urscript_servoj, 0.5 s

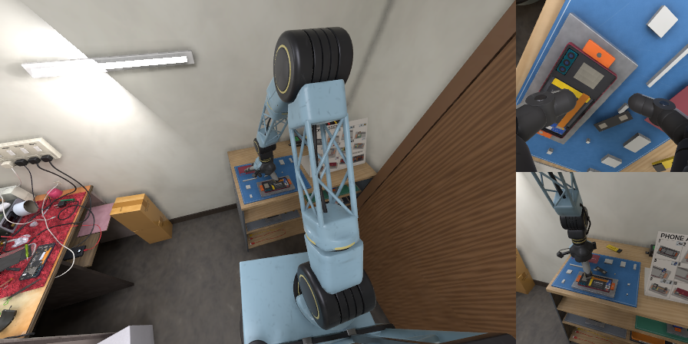R joints -9 33 -1 119 -8 24 -26, 635 65 71, 7 -6 -100, 74 67 1, 57, tips 0 -41 165, 30 125 157, 0 40 167, -30 125 157. Torso joints 523. Camera 17 193 852, 65 -9 -75, -13 -99 0
servoj([-0.1557, 0.5830, -0.0141, 2.0793, -0.1435, 0.4247, -0.4599])
rq_move(159)
set_thumb([0.000, -0.041, 0.165])
set_index([0.030, 0.125, 0.157])
set_middle([0.000, 0.040, 0.167])
set_ring([-0.030, 0.125, 0.157])
set_torso([0.523])

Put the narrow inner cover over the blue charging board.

servoj([-0.4032, 0.6646, -0.3072, 1.9593, 0.0367, 0.5701, 0.1896])
rq_move(158)
set_thumb([0.000, -0.042, 0.165])
set_ring([-0.030, 0.126, 0.156])
